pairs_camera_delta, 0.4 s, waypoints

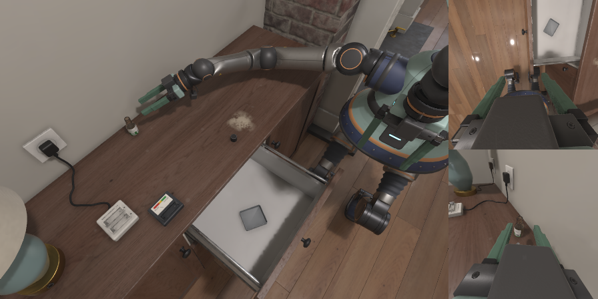R -266 -145 838, -86 49 13, -36 -77 53, 46. L 341 8 541, 4 56 83, -78 -51 38, 80. Camera 932, -4 -55 -83

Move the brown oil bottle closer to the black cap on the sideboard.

R: position x=-60 y=+48 z=+9 rotation rx=+0.0 ry=-0.3 rz=+0.2 | L: position x=+0 y=+0 z=+0
